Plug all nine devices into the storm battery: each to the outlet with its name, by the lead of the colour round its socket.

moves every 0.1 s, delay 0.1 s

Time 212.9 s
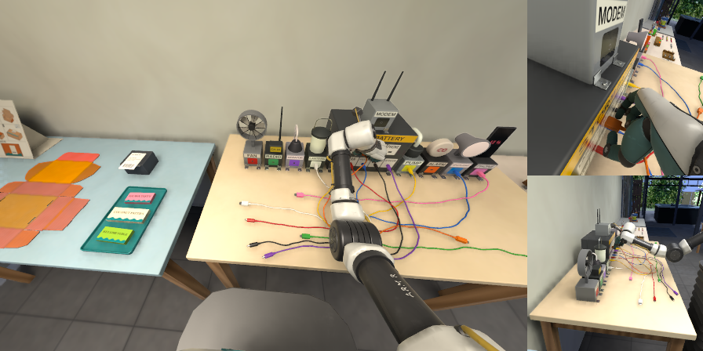C548 R600620385505590543600495500013t518527607i517566608m507544565r490542557l478541551e551607292

Rm500500506r500499506
R499496497r500499505l501498503
R499493494r500498503l501499503
R498487488r500500502
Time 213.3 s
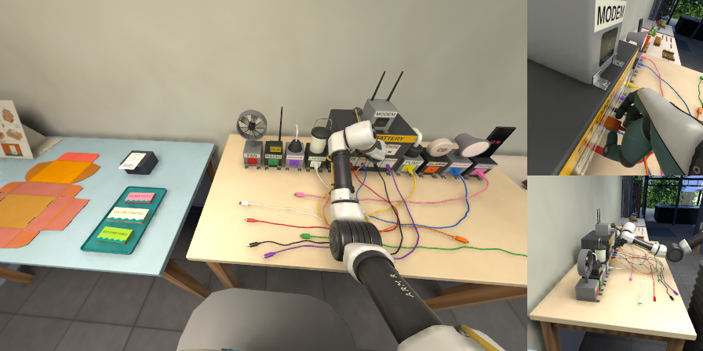C548 R600620385505590543600495500012t518527607i517566608m507543573r490541564l479539556e551607292

R498482483r500500501l500500501
R497478480m500500501l500500501
R497479479l500500501
R498485486
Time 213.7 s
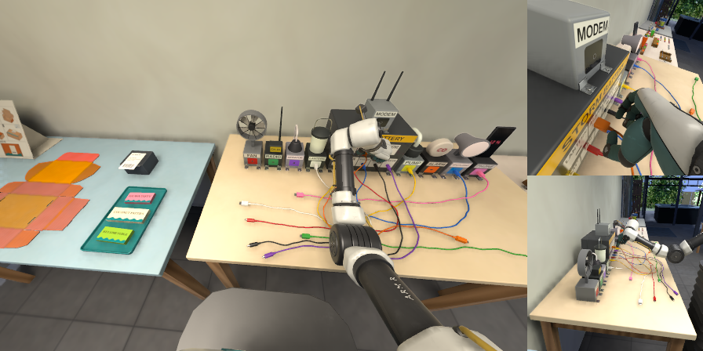C548 R599615380505590543600495500012t518527607i517566608m507543574r490540566l479538558e551610290

R499492493
hold
hold
hold
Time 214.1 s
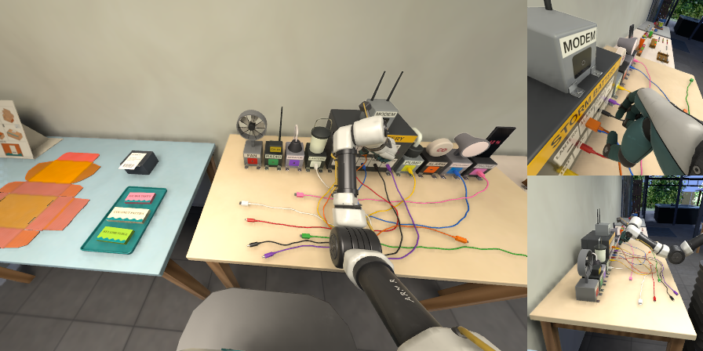C548 R599611376505590543600495500012t518527607i517566608m507543574r490540566l479539559e551611289

hold
hold
R499497498
hold
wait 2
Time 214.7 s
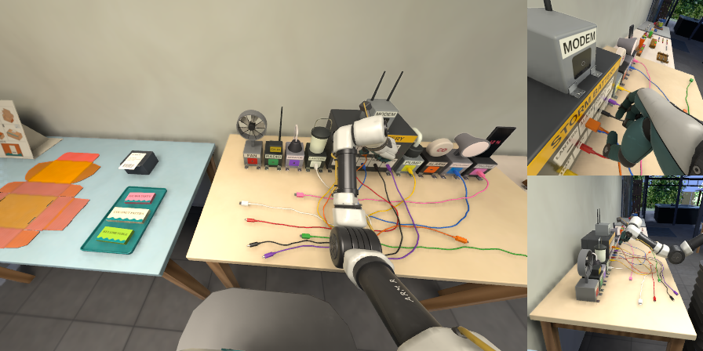C548 R599611376505590543600495500012t518527607i517566608m507543574r490540566l479539559e551611289

R500494487497497500500t500501500
R501491474494494500500t500504499i501497499m500500499r500500499l500501500
R504493468489491499500t500501500i500499500m499500500r500500501
R506500471486488499500t500505498i501496498m500500499r500500499
R508506476484486498500t500499500i500500501m500500501r500500501l500500501
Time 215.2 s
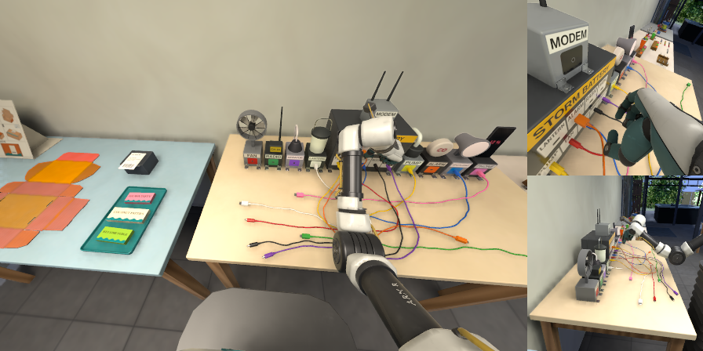C548 R600610368502593537600495507009t518530606i518565607m506543574r490540566l479539559e554613286

R508508479484486497500t500503499i500496499m500500499r500500499l500500499
R507508481484486496500t500498501i500501501m500500501r500500501l500500501
R505508482484486496500t500499501
R505507483484486495500
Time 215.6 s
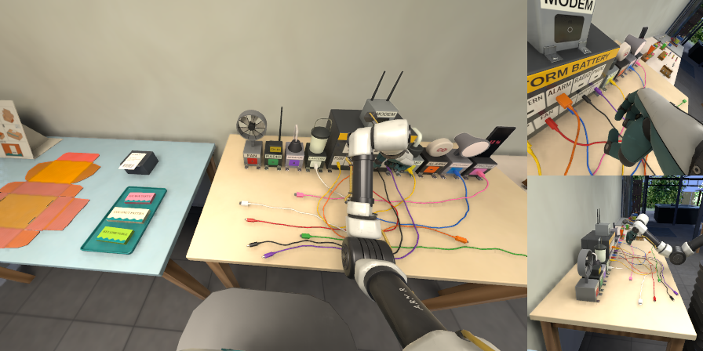C548 R603613360501599517596495526006t518531606i518563607m506543574r490540566l478539559e559615283

R505507484484486495500
R505507484484486494500
R505508484485486493500
R504508484485486492500
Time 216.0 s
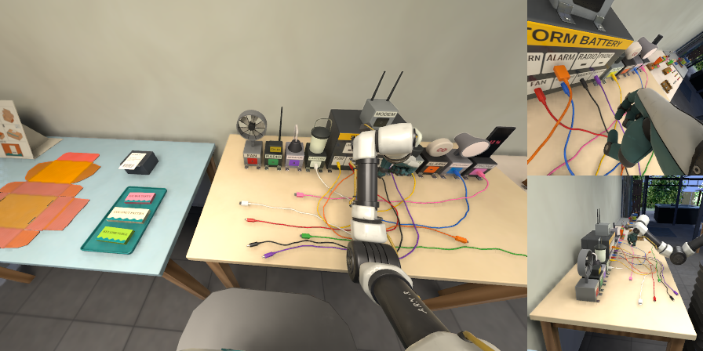C548 R605617353506600496589497545009t518530607i518564607m506543575r490540567l478539560e561616282

R504507484486486491500
R504508484486486491500
R504508484487486490500
R504509483487487490500
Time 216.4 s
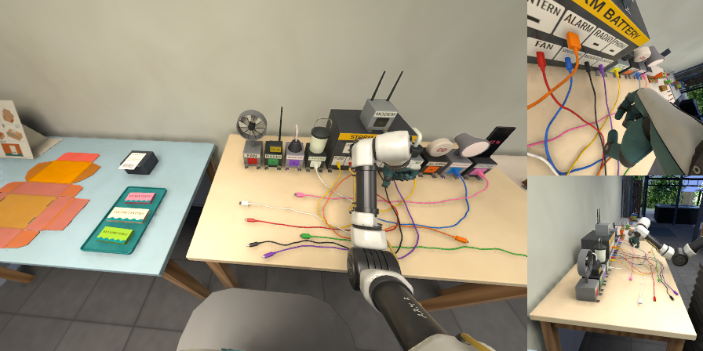C548 R608620346519596479579497561009t518530607i518564607m506543575r490540567l478539560e561619278

R504509482488486489500
R504510481488486488500
R504510480489486487500
R505511479489487487500
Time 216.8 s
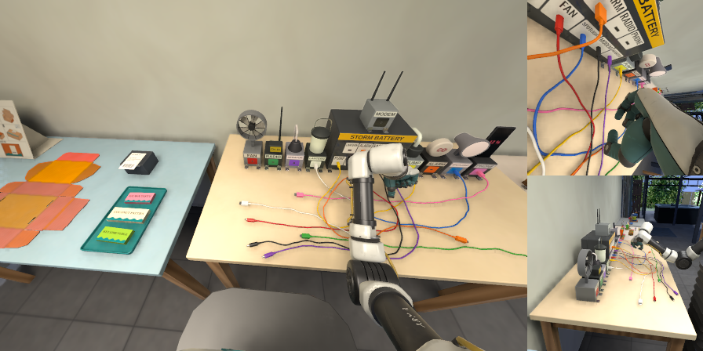C548 R611624339537587469566499575009t518530607i518564607m506543575r490540567l478539560e560624271

R505512477490487487500
R507513474491487486500
R507514472492488487500
R505509480495492491500
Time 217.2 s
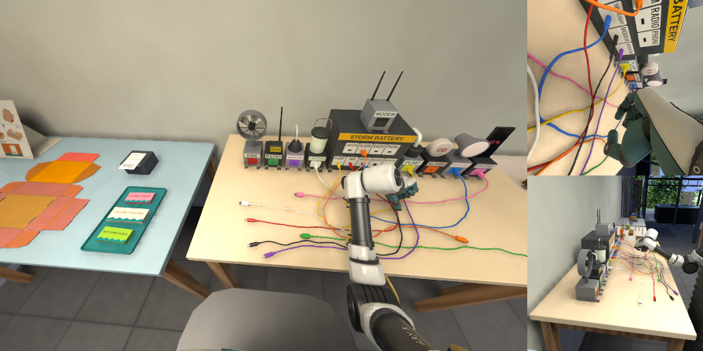C548 R614629331558574466551499586009t518530607i518564607m506543575r490540567l478539560e559630259

hold
hold
hold
hold
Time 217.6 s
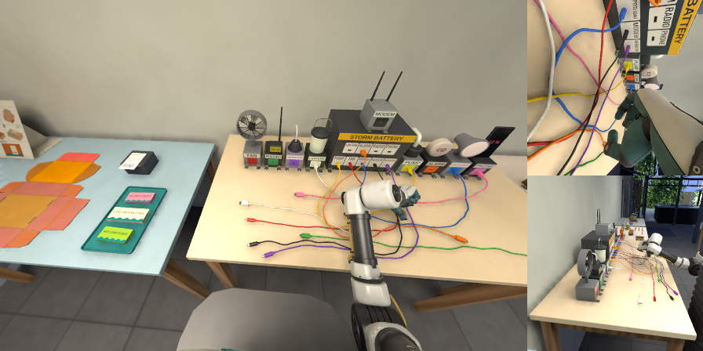C547 R615631326566568467545499589009t518530607i518564607m506543575r490540567l478539560e560633252

hold
hold
R500499499
hold
hold
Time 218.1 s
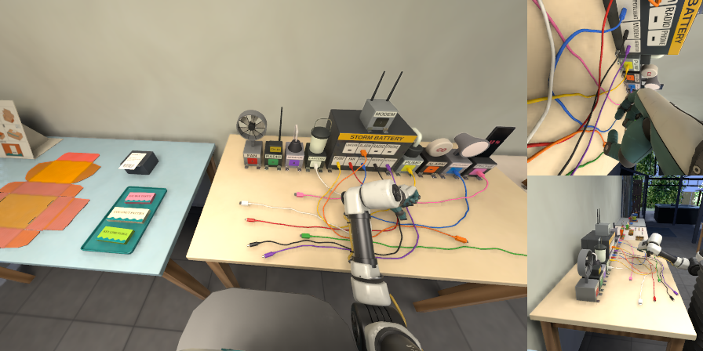C548 R616631326565568467545500589009t518530607i518564607m506543575r490540567l478539560e560633252

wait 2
B499496500
B497488500
B494479500
B491471500
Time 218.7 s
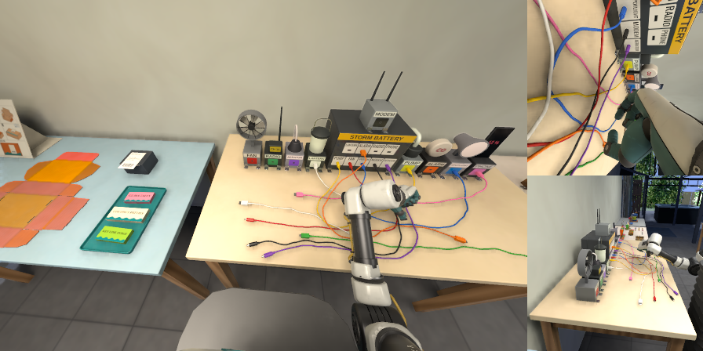C548 R616631326566568467545500589009t518530607i518564607m506543575r490540567l478539560e562633251

B489464500
B488459500
B488456500
B488455500
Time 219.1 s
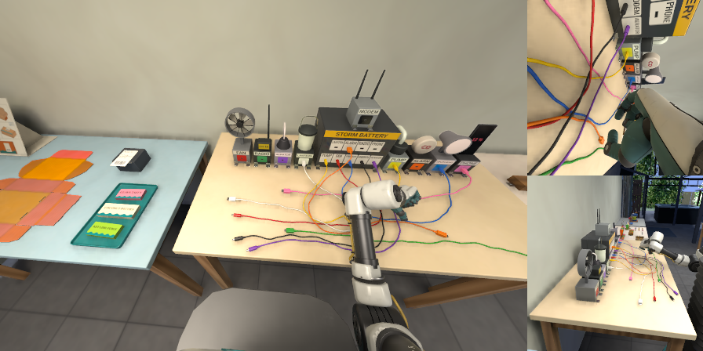C548 R616631326565568467545500589009t518530607i518564607m506543575r490540567l478539560e561633252

B487455500
B487458501
R497498499500500500500 B489461501
B491466500
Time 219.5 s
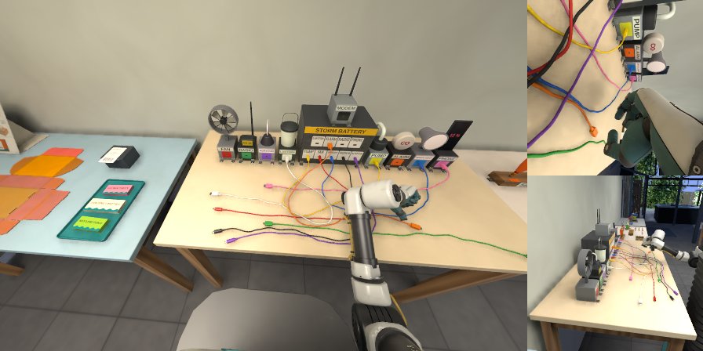C548 R615632326565568467545500589009t518530607i518564607m506543575r490540567l478539560e560633252

B493474500
B494483500
B497491500
R497497500
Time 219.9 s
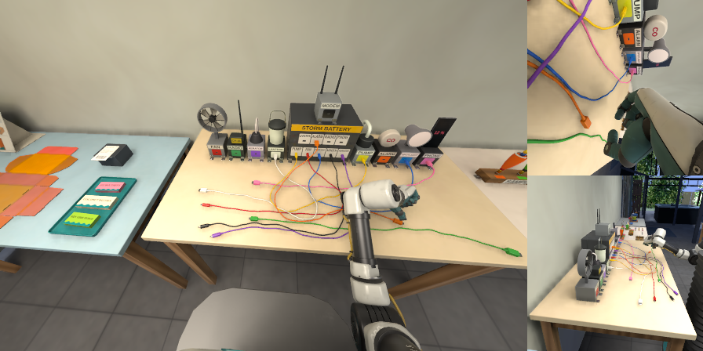C547 R614632326565568467545500589009t518530607i518564607m506543575r490540567l478539560e558633252

hold
hold
hold
hold
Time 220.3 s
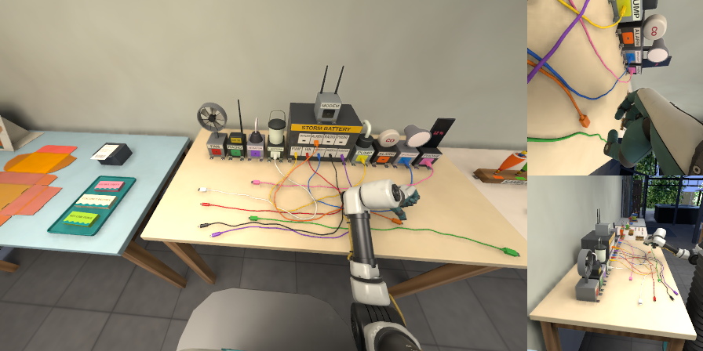C548 R615631326565568467545500589009t518530607i518564607m506543575r490540567l478539560e560633252

hold
hold
hold
R500512498
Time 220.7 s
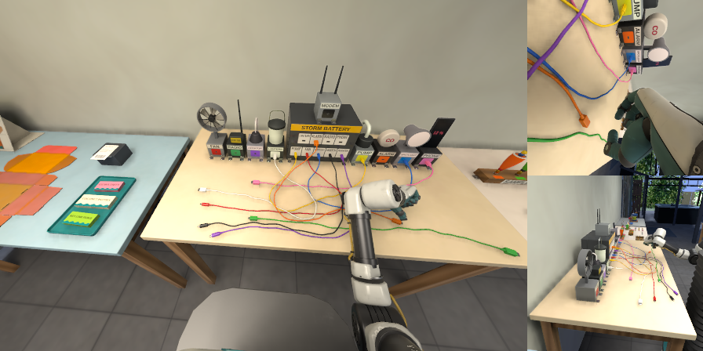C548 R616632326565568467545500589009t518530607i518564607m506543575r490540567l478539560e560633252

R503525498
R503534497
R502530498
R500524498
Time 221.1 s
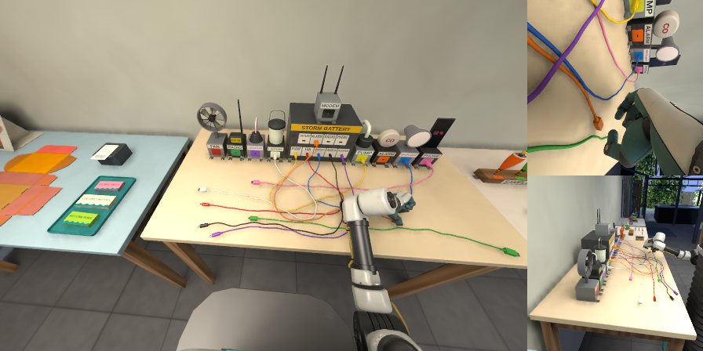C548 R617641326565568467545500589009t518530607i518564607m506543575r490540567l478539560e560634248

R499517499
R499509499
R499503499
hold
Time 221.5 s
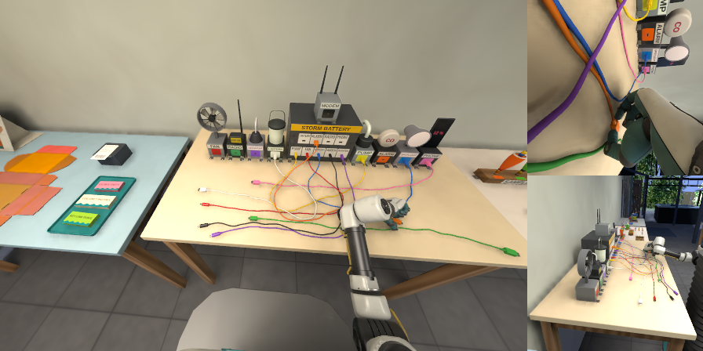C548 R617648325565568467545500589009t517530607i518564607m506543575r490540567l478539560e560635245

Rt500505500i500495501
Ri500495500
Ri500495500
Rt500501500
Rt501502498i501495498m500500499r500500499l501500499
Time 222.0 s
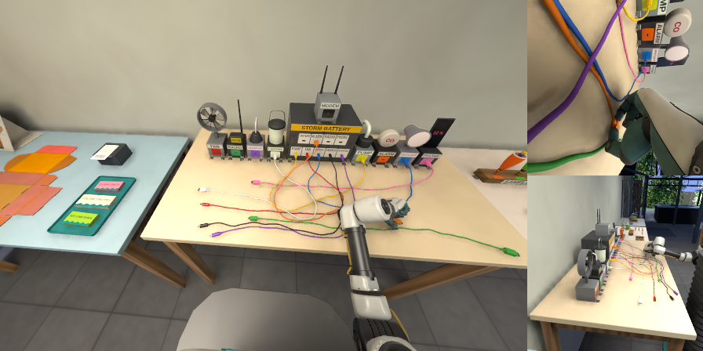C548 R617648325565568467545500589003t517534607i518560608m506543575r490540567l478539560e560635245

Rt501507496i502491495m500500497r500500497l501500497
Rt501507496
Rt501503498i501496498m500500497r500500497l501500497
Rt500503498m500500497r500500497l501500497
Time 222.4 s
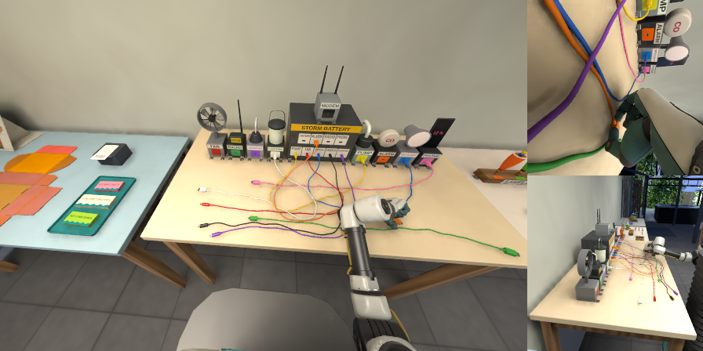C548 R617648325565568467545500589002t518534606i519559608m507543572r490540564l479539557e560635245

Rm500500497r500500497
Rt500505498i501494497m500500497r500500497l500500498
Rm500500497r500500497l500500498
R498490501t501508497i501491496m500500497l500500498
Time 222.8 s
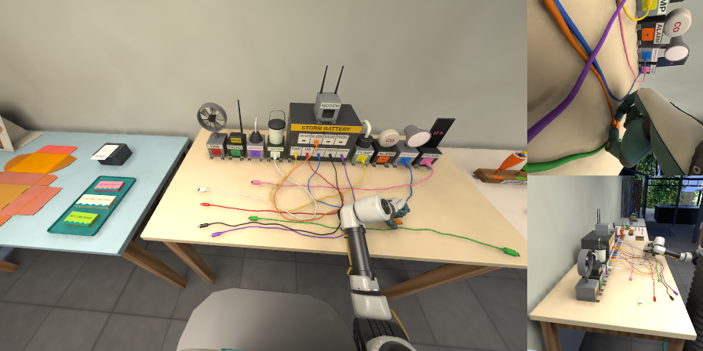C548 R617648325565568467545500589002t518534606i519559608m507543568r491540560l479540554e560635245

R497473503t501509496m500500497r500501498l500501498
R494460511500498500500i502490495m500500497
R488458522500494500500i502490495m500501498r499501498l500501499
R484465528500488500500m500501498l500501499
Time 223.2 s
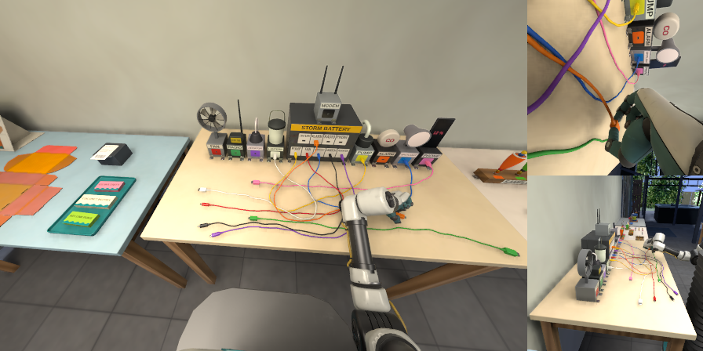C547 R616638328566568468544500590002t518534606i519559608m507544564r491541558l479540552e560634249

R484473527500483499500m500501499r499501499
R486480522500480499500l500501499
R487483518500478500500
R487485516500478500500r500502499
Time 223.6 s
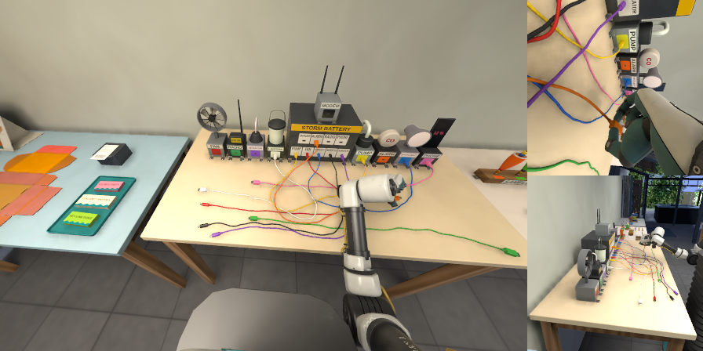C548 R611629339572568483523500597003t518534606i518559608m507545563r490541557l478542551e556632256

R486488514500478500500t501512494i502488493
R484490513500478500500t501514493i502487492
R482491511500478500500t501512494i502488493
R482492509500478500500t501514493i503487492
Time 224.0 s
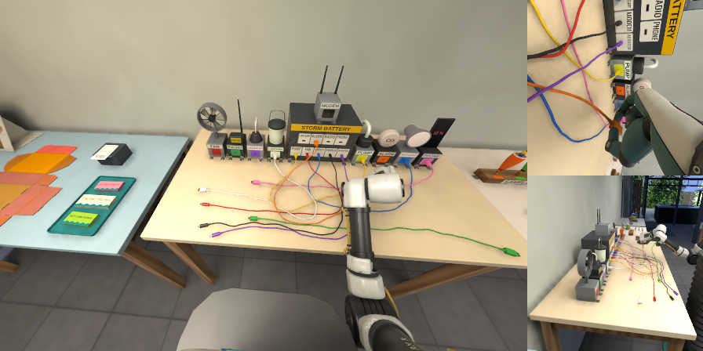C548 R605625345573568504493501600003t518534606i518559608m507545563r490543556l478542551e557632256

R482494508501478500500t502513494m500501499
R482495506501478501500t502514493
R481496505500478501500t501512493
R481497505500478500500t501513493i501486492
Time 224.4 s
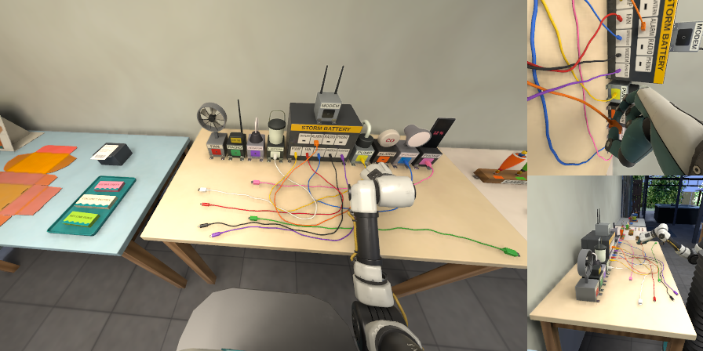C548 R599623349569568526465500594003t518534606i520559608m507546562r490543556l478542551e561632253

R481498505500478500500t502515492i502484490
R481498504500478500500t502517491i501483489
R480498504500478501500t502519489i501481487
R481498504500478501500t503520488i504480486
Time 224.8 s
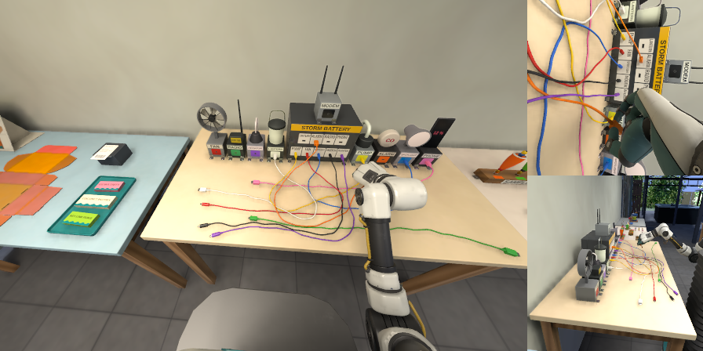C548 R591623352559568544439501580003t518534607i519559609m507546562r490543556l478542551e567632249

R481499504500478500500
R480499505500478500500
R479498505500478501500
R479498506500478501500
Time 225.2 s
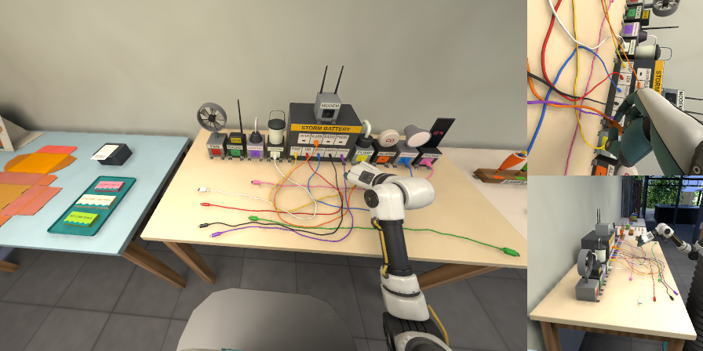C548 R583623355544568559419501559003t518534607i518559609m507546562r490543556l478542551e575629247

R479498506500478500500
R477499508500478500500
R475498509500478500500
R474498512500478501500
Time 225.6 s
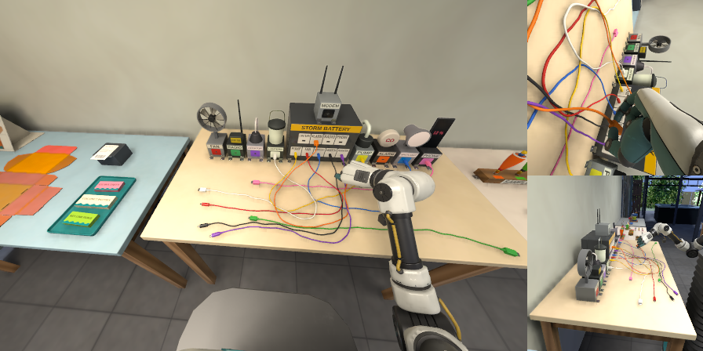C548 R574623358525568569406501533003t519534607i518559609m507546562r490543556l478542551e580626250

R472498516500479501500
R477498514500484500500
R485498508500491500500
hold
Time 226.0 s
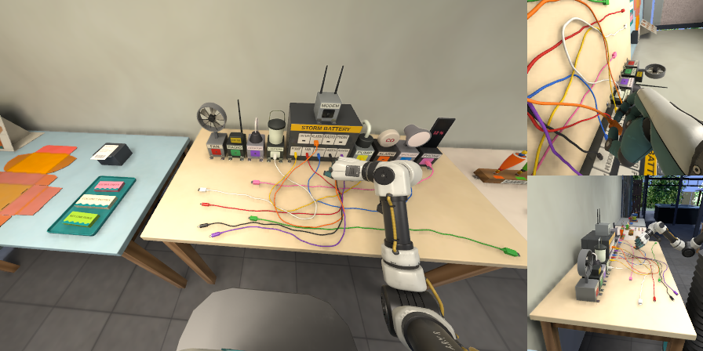C548 R565623364507568573400500509003t519534607i518559609m507546562r490543556l478542551e577624259

hold
hold
hold
R499498500
B500498500
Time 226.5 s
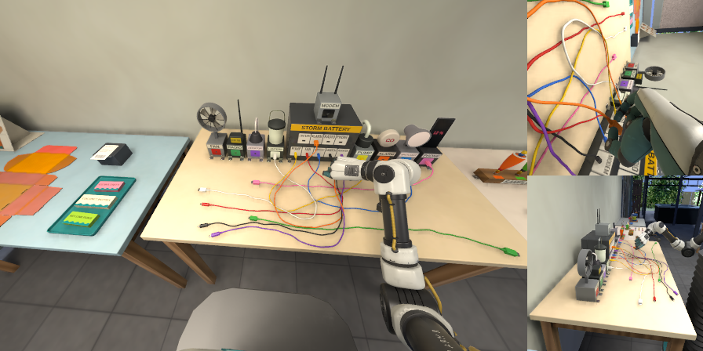C548 R564623364506568573400500508003t519534607i518559609m507546562r490543556l478542551e576624260

B501492500
B503482500
B505472500
B507462501
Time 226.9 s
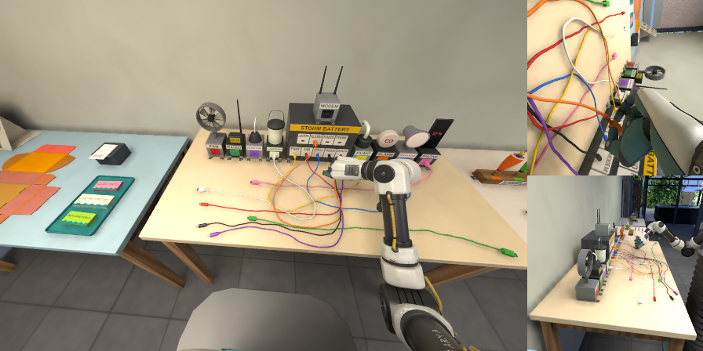C548 R565622364506568573400500508003t519534607i518559609m507546562r490543556l478542551e578624260

B509454501
B510447501
B510442501
B510440501
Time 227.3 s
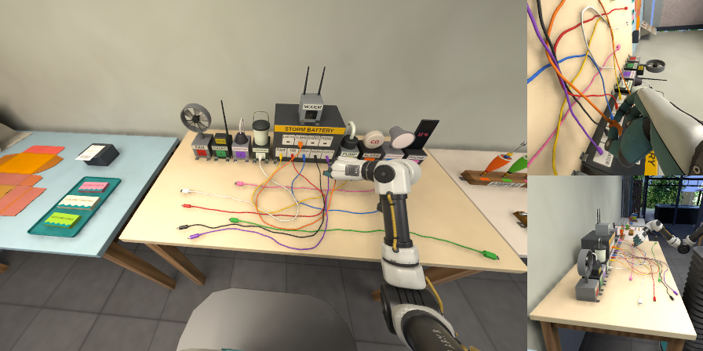C548 R565623364506568573400500508003t519534607i518559609m507546562r490543556l478542551e577624260

B510440501
B510440500
B510442501
B509448501
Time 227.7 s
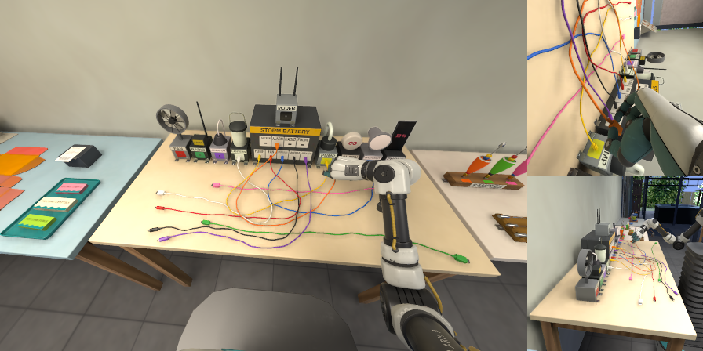C548 R564623364506568573400500508003t519534607i518559608m507546562r490543556l478542551e576624260

B508455501
B507463500
B505472500
B503482500
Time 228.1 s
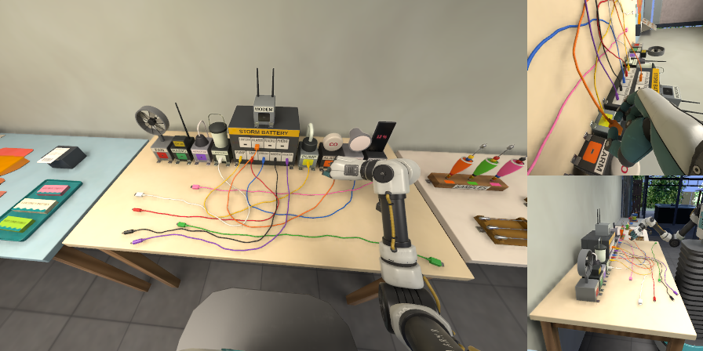C548 R563623364506568573400500508003t519534607i518559608m507546562r490543556l478542551e574624260

hold
Rt500520488
hold
hold
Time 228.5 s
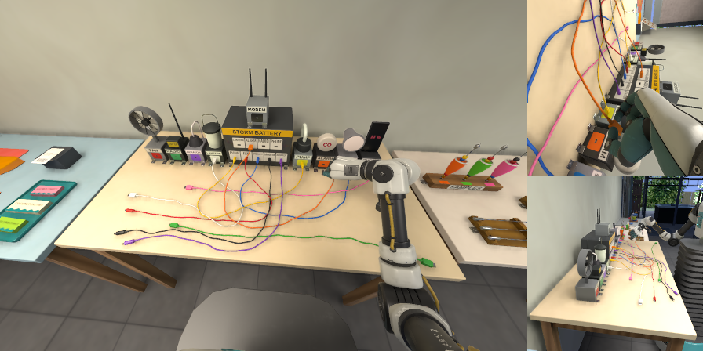C548 R563623364506568573400500508003t519534607i518559608m507546562r490543556l478542551e574624260

hold
hold
hold
hold
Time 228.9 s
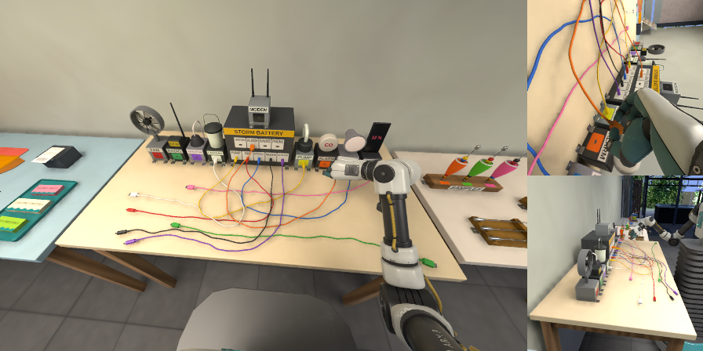C548 R564623364506568573400500508003t516534607i518559609m507546562r490543556l478542551e576624260

hold
hold
hold
hold
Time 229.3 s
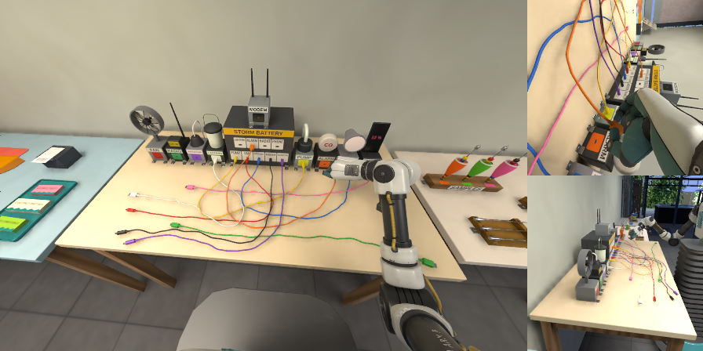C548 R564623364506568573400500508003t516534606i518559609m507546562r490543556l478542551e576624260

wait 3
R500510511496500502500
R501522522491501505500
R501529530487501507500
R501530531487501508500
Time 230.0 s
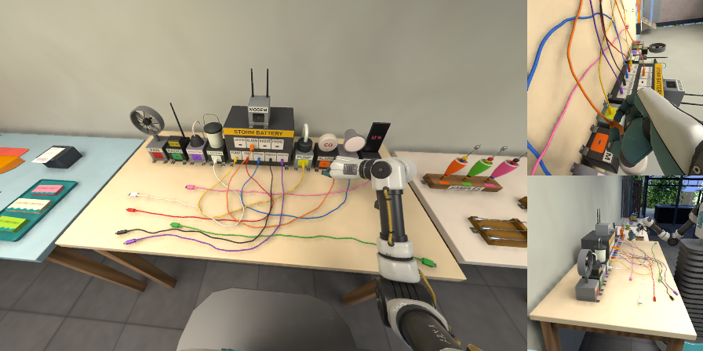C547 R565627368504572569400497508003t516534606i518559609m507546562r490543556l478542551e574623265

R501529531487502509500
R501527529489502508500t504519489i504480485
R501518526493502505500
R500509522
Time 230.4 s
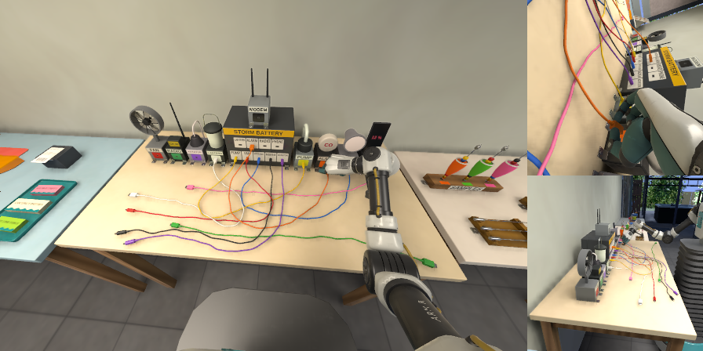C548 R565639379496583556401488512003t516534606i519559609m507546562r490543556l478542551e569616278

R500502513500500500500
R499499505
Rt503516491i503483488
Rt502511494i502487491m500500499r500501499l500500499
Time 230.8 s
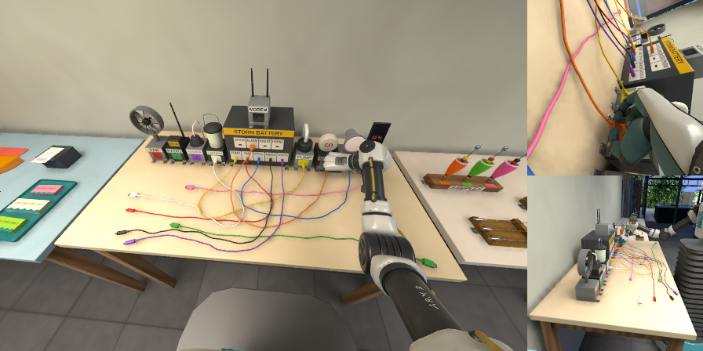C548 R566642385495584554402486512003t517534607i519559609m507546562r490543556l478542551e568610284

Rt502508496i502490493
Rm500499500
R499498500501500498500t501509496
R499498502504500496500
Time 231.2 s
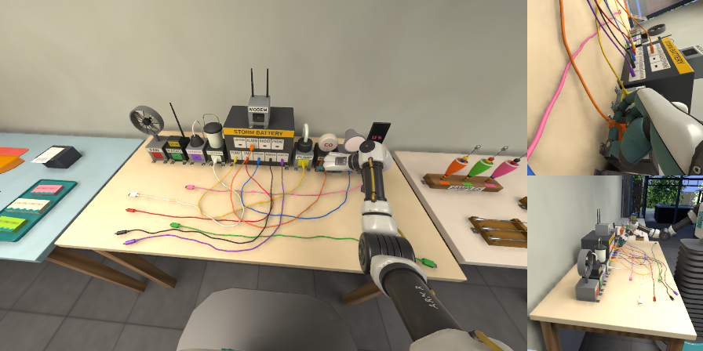C548 R565642385495584554402486512003t518534606i520558608m507545561r490544555l478542550e568610284

R500497504504500496500
R500498504
R500497504
R499498503
